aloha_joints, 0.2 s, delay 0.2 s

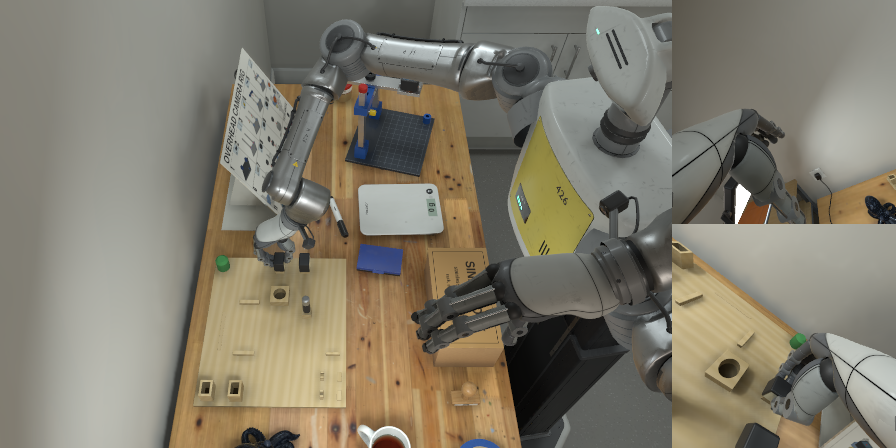R joints 64 55 -88 98 -138 57 -94, 596 -227 53, -10 2 -99, 98 -17 -11, 20, tips 15 30 134, 25 67 135, 6 67 136, -11 46 60. L joints 62 106 6 133 -87 88 -122, 384 289 659, 49 3 -87, -87 -1 -49, 104, tips 9 10 133, 25 -112 135, 6 -113 135, -11 -113 131. Torso joints 925. Base. Camera 571 540 1229, -9 -58 -81, -99 16 0
[1.078, 1.852, 0.098, 2.319, -1.516, 1.532, -2.130, 1.00, 0.009, 0.010, 0.133, 0.025, -0.112, 0.135, 0.006, -0.113, 0.135, -0.011, -0.113, 0.131, 1.118, 0.961, -1.537, 1.703, -2.414, 0.994, -1.640, 0.20, 0.015, 0.030, 0.134, 0.025, 0.067, 0.135, 0.006, 0.067, 0.136, -0.011, 0.046, 0.060, 0.925, 0.000, 0.000, 0.000]

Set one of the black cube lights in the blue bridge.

[1.081, 1.855, 0.096, 2.320, -1.513, 1.530, -2.130, 1.00, 0.009, 0.010, 0.133, 0.025, -0.112, 0.135, 0.006, -0.113, 0.135, -0.011, -0.113, 0.131, 1.187, 1.085, -1.540, 1.835, -2.334, 1.034, -1.648, 0.05, 0.016, 0.060, 0.123, 0.023, 0.051, 0.130, 0.006, 0.051, 0.128, -0.011, 0.046, 0.060, 0.925, 0.000, 0.000, 0.000]
